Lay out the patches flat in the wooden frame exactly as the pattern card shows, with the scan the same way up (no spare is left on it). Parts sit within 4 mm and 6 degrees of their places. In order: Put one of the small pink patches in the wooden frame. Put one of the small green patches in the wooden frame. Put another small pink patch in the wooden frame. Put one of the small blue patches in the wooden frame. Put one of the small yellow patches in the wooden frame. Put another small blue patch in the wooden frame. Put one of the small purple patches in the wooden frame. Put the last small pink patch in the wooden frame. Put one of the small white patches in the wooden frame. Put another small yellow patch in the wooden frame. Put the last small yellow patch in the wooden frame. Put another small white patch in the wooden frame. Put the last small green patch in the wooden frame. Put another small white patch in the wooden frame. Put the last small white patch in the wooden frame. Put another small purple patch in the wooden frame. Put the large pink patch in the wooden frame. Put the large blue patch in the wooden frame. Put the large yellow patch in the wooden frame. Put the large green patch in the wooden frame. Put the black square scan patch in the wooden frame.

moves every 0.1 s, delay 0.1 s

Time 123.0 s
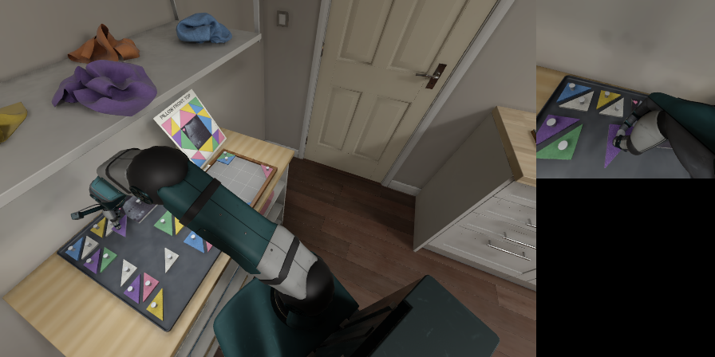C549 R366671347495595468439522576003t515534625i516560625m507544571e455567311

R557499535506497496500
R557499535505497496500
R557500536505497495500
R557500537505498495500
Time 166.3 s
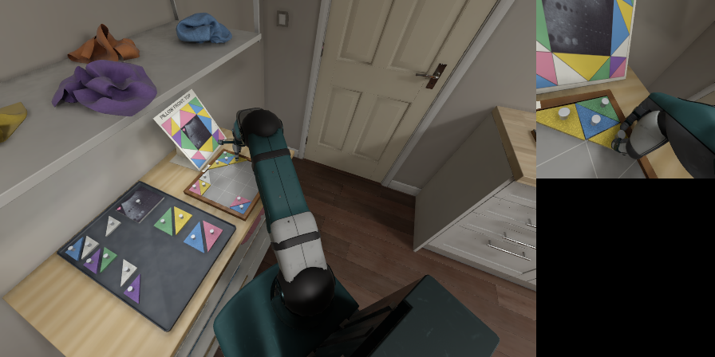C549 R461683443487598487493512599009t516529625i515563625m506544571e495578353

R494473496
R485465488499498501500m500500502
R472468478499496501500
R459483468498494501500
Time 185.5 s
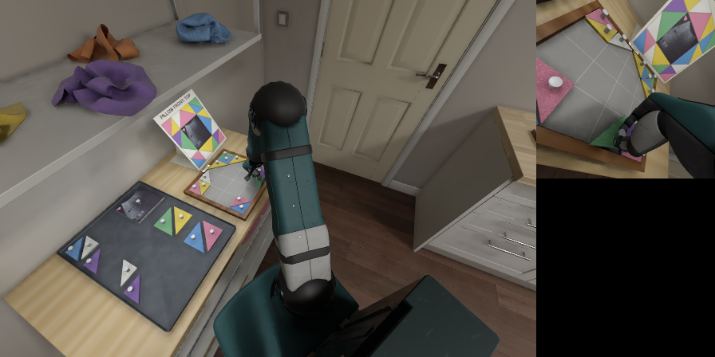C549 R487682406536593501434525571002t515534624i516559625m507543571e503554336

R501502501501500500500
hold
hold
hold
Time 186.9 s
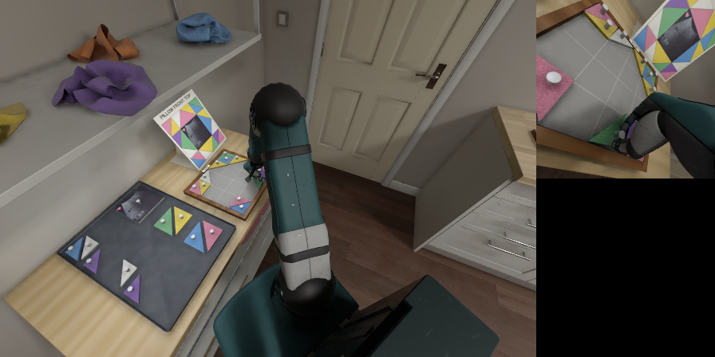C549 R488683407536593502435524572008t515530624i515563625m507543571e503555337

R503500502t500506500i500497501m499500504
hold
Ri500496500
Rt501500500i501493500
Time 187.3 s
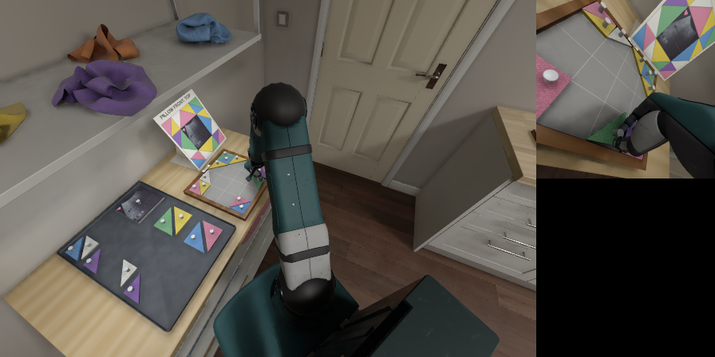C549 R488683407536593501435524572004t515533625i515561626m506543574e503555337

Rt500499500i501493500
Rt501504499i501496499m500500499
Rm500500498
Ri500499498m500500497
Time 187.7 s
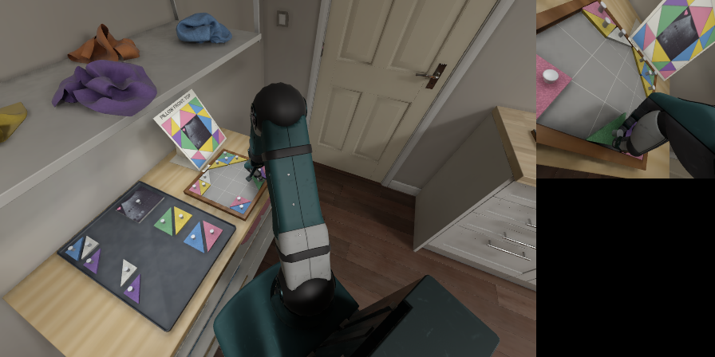C549 R489683407536593501435524572002t515533625i516557626m506543574e503555337

Ri500499499
Rm500500498
hold
Rt500502500i500499500
Rt500499500i500499500m500500501
Rt500498500i500502500
Rt500496500i499504500
Rt500496500
Rt500497500
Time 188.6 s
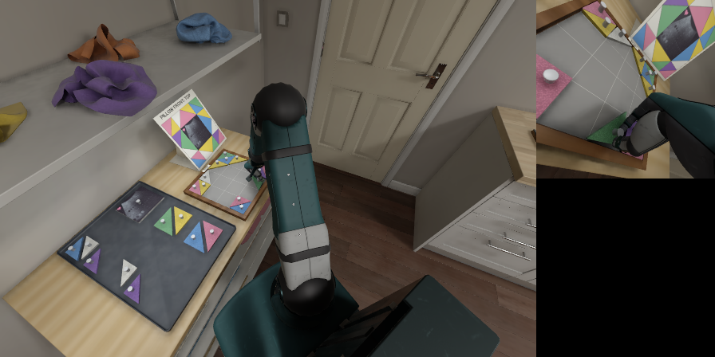C549 R489683407536593501435524572004t515532625i516560626m506544572e503555337

Ri500503500
Ri500503500
Ri500503500
hold
R499500499i499503500
R498500498
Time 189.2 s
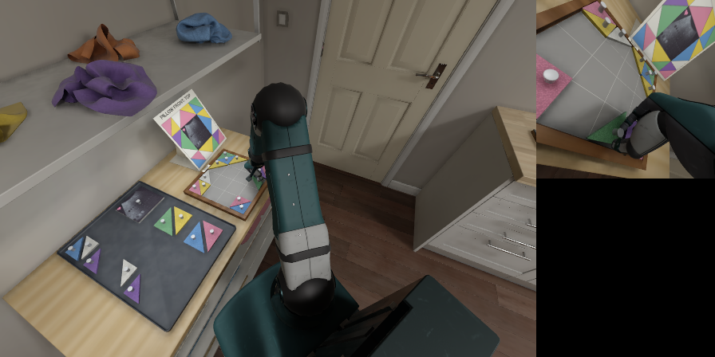C549 R489683407536593501435524572009t515529625i516563625m506544572e503555337

R498501498500499500500t500506499i500496500m500500502
R498501498i500496500
Rt500506500i500496500
R500500500t500499500i500495500
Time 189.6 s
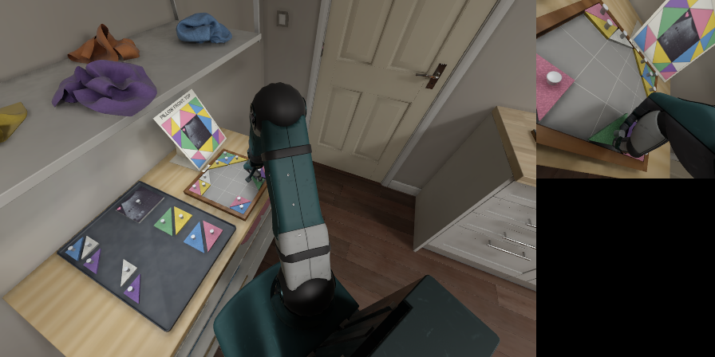C549 R488683407536593502435524572004t515533624i515561625m506544574e503555337

Rt501500500i500499500
Rt501502499i501498499m500500499
R500500500499501500500i500499499m500500498
R501500501499503501500t500505499i500498499m500500497
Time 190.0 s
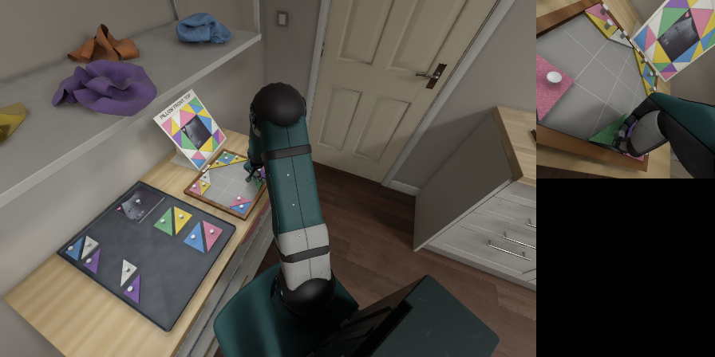C549 R488683407536593501435524572004t515533624i516559625m506544574e503555337

R502500502499505502500
R502500502498505502500m500500498
R502500502498505502500
R503500502498506502500
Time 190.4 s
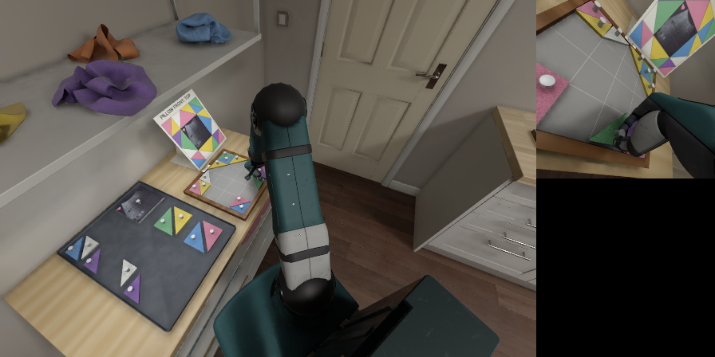C549 R488683407534594497439524575003t515534624i516560625m506544571e503555337

R504500502499506502500
R504500503499505501500
R504500503499503501500
hold
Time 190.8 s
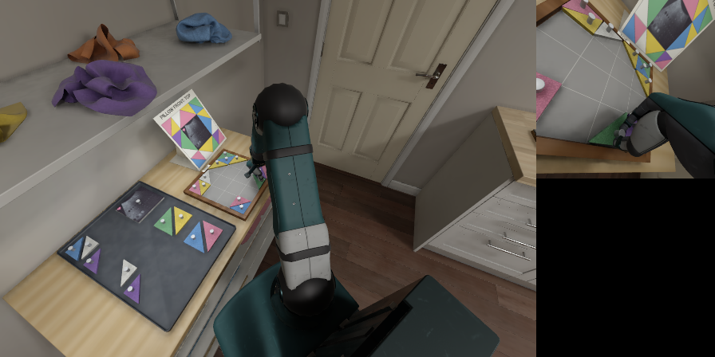C549 R490683408531595493444524579003t515534624i516560625m506544571e504556338

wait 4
Rt500502500i500499500
Rt500499500i500499500
Rt500498500i500502500
Rt500496500i500504500
hold
Rt500498500
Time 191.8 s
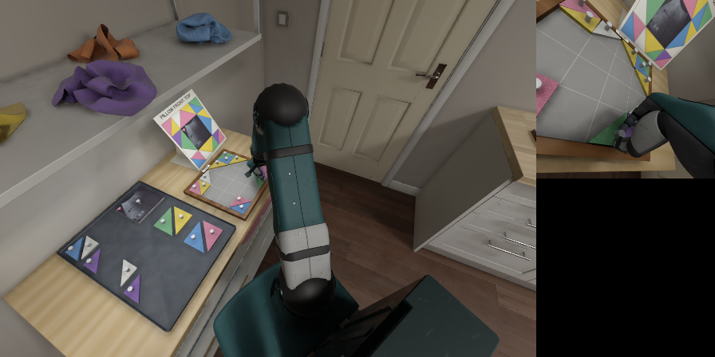C549 R490683408531595492445524580006t514532624i516561625m506544571e504556338

hold
hold
R500495500t500499500i499504500
R500484500
R494473495i499502500m500500501
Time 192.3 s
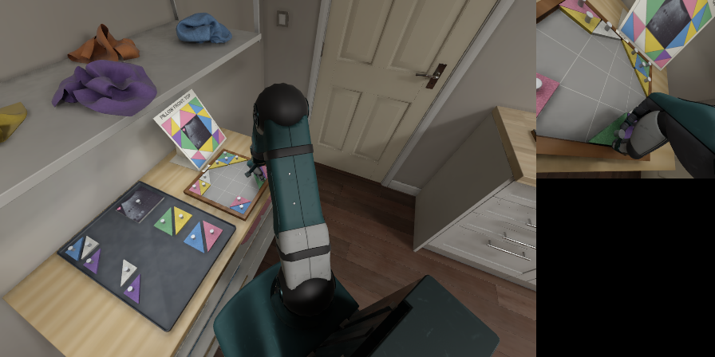C549 R490682408531595492445524580009t514530624i516563625m506544571e504556338

R485466486500498501500t501499500m500500502
R472471474499495501500
R460484464499492501500m500500502
R452495457499490501500
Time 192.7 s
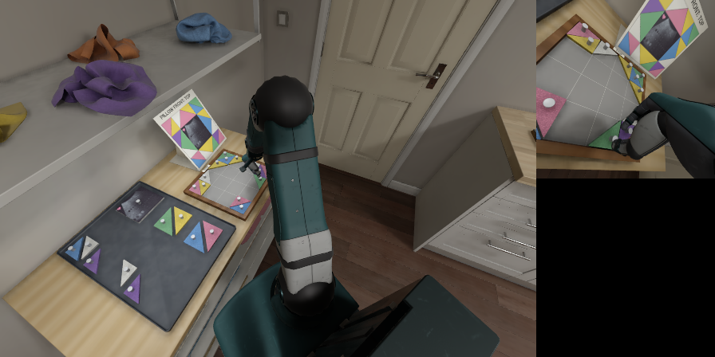C549 R484670403530595494442524578011t515529624i515566625m506544572e503548328

R449500454498489501500m500500502
R448500454498489501500
R447500454498488502500
R446501453498488502500
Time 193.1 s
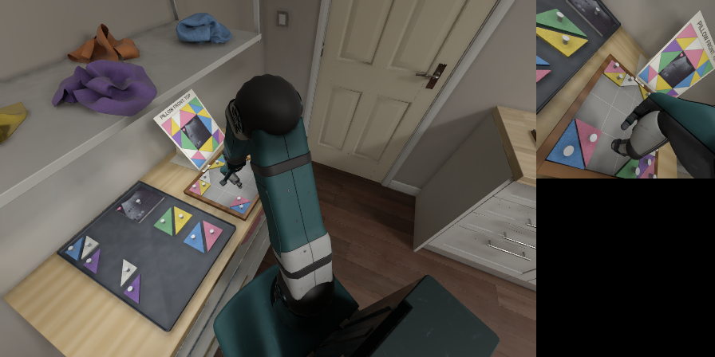C549 R464669385529596497430524567011t515529624i515566625m506544574e497544319

R446501452498487501500
R446500452498487501500
R446500452498487502500
R447501452498488502500
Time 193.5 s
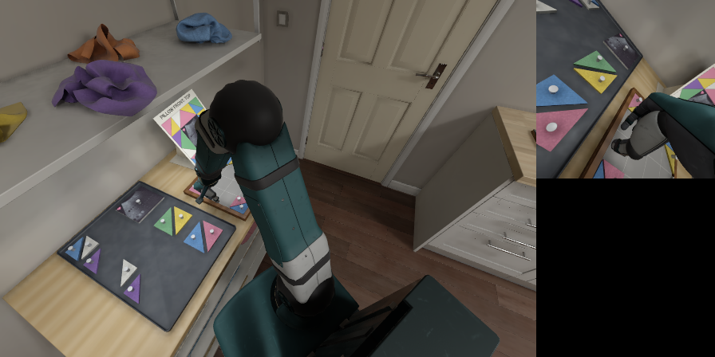C549 R443669367528596500418524553011t515529624i515566625m506544574e490543312

R446501451498488501500
R446501451498488501500
R446500451498488501500
R447500451498488501500
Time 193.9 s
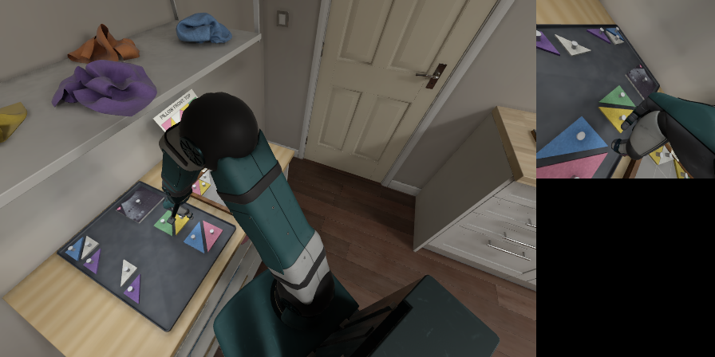C549 R422669349527596503410524537011t515529624i515566625m506544574e481544306

R447500451498489501500
R447501451498490501500
R447501451498491501500
R449504453498491501500
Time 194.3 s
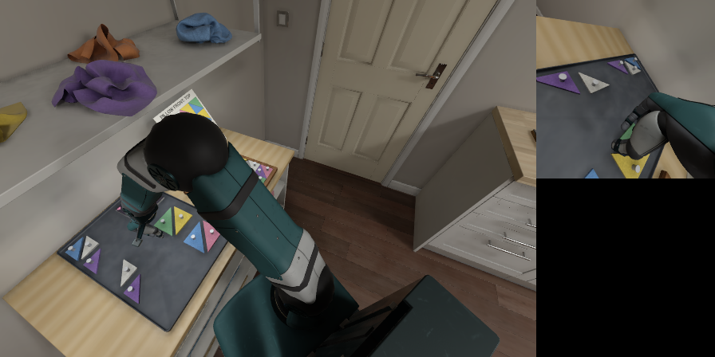C549 R400669330526597504405524521011t515529624i515566625m506544574e471548301

R452510455498492501500
R461518463498494500500
R475525475
R487524487499499501500
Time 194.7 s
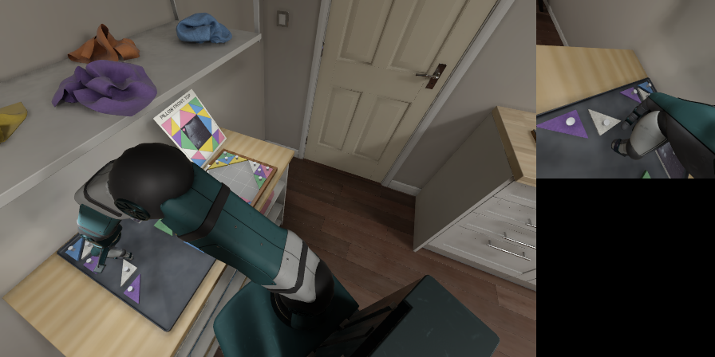C549 R382673314526597505404525510011t515529624i515566625m506544574e460555295

R495515495
R499507498
R500503499
hold
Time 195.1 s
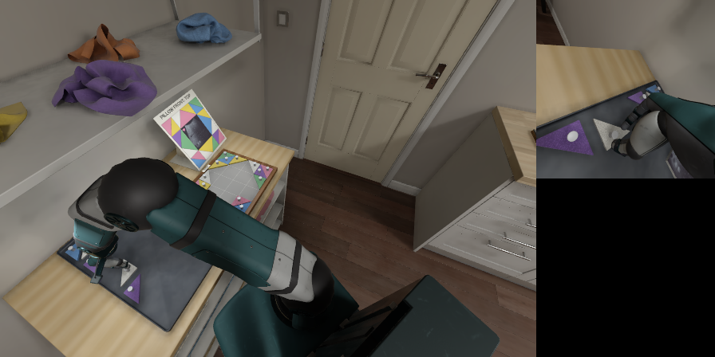C549 R378680310525597505403524509011t515529624i515566625m506544574e455560295

hold
hold
R500505500
R500510500
R500512500
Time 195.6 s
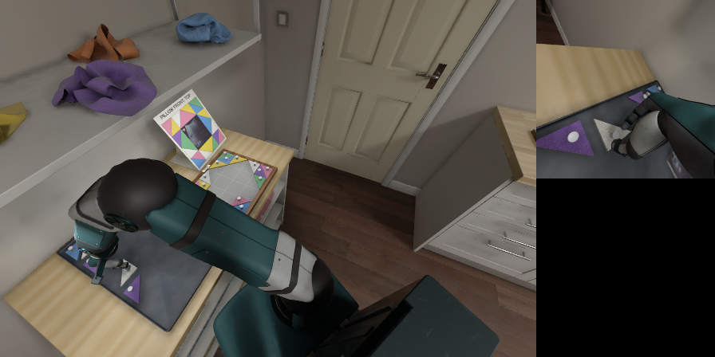C549 R378681310525597505403524509011t515529624i515566625m506544574e454560295

R500511500t500505500i501495500
R500507500
R500504500t500505500
Rt500505500i500495500
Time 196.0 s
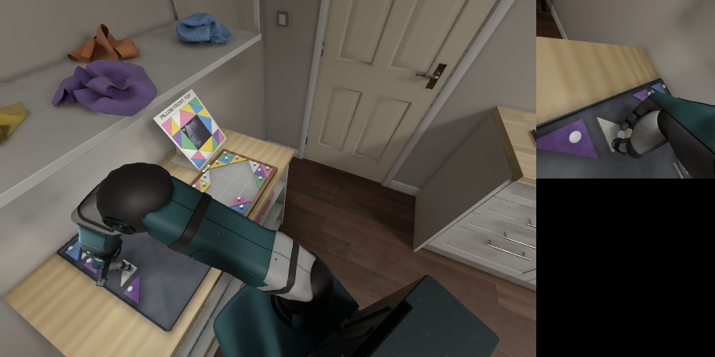C549 R378685310525597504403524509006t515532624i516563625m506544574e452563295

Rt500504500i500496500
Rt500501500i500499500
R500501500500499500500t500503499i500498499m500500499
Rm500500497
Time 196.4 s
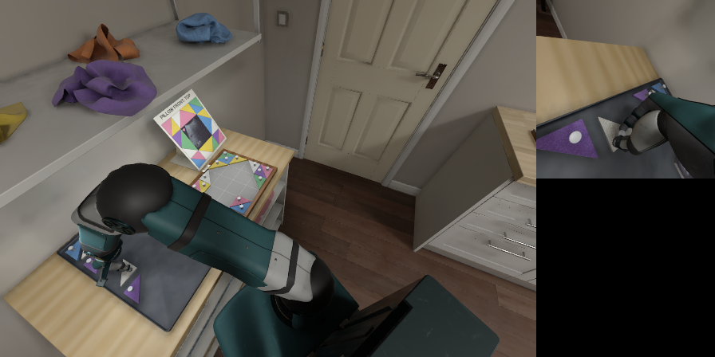C549 R378685310525597505403524509003t515534625i516560626m506544574e452563295

R501500500500500500500t500505499i500496499
Rm500500497
R500498501
R501489501
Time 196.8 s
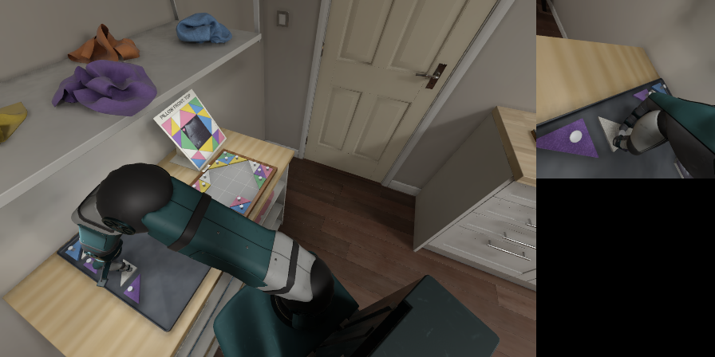C549 R378685310525597505403524509002t515535625i516560626m506544571e452563295

R504477503500501500500
R514467512499505501500
R526465522498511501500
R539475533497516501500
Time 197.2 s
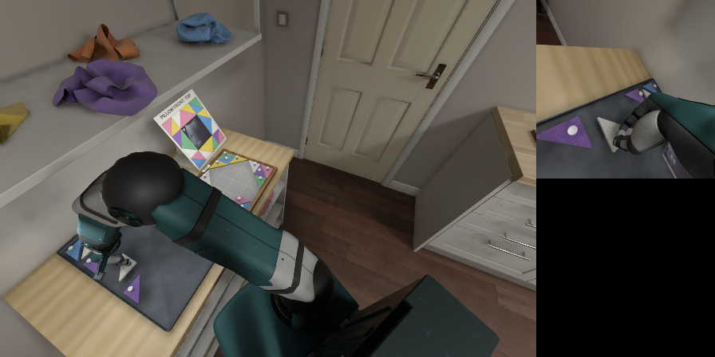C549 R382675313524597503404523513002t515535625i515560626m506544571e458558295

R548489541497519501500
R552497545496522501500
R553500546496523501500
R554500546497524501500
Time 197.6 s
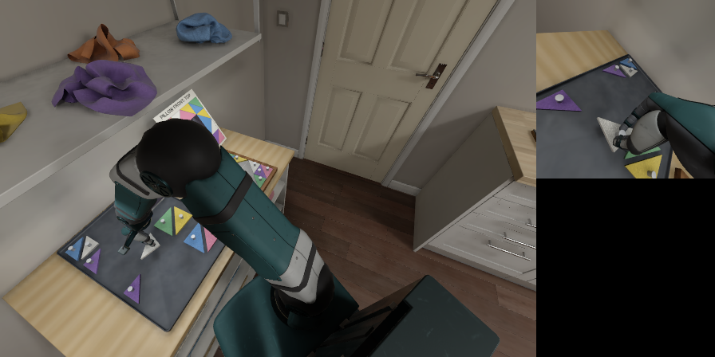C549 R401671329521597492411522539002t515535625i515560626m506544571e470548300

R554500547497524502500
R555500547497525502500
R556501547497525502500
R556501547498526502500
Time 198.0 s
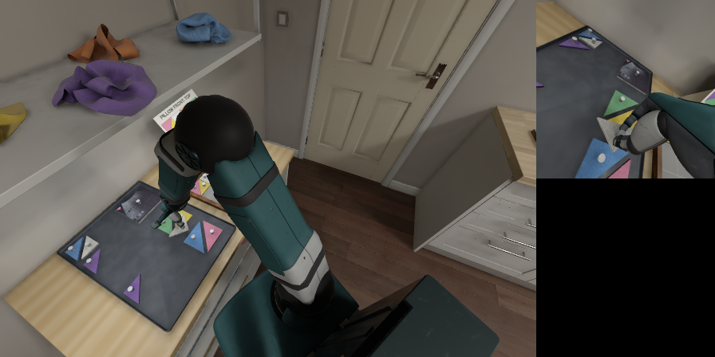C549 R423671346513597481429522567002t515535625i515560626m506544571e481544306

R556500547498526503500
R557500547498527503500
R557500547498527503500
R558501546498527503500
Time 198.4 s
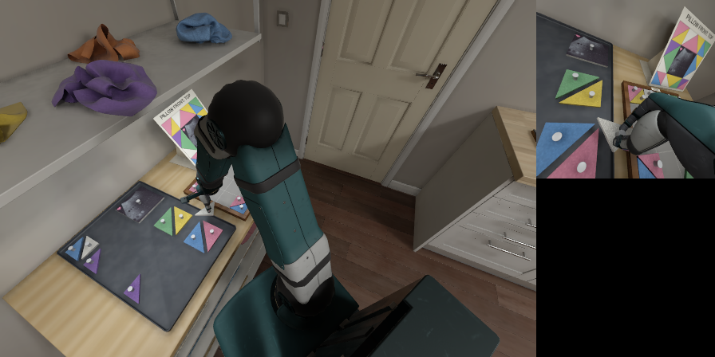C549 R444671363500597475458523588002t515535625i515560626m506544571e491542311

R558501546499526503500
R559501546499526503500
R557503544499525503500
R547515535500520503500
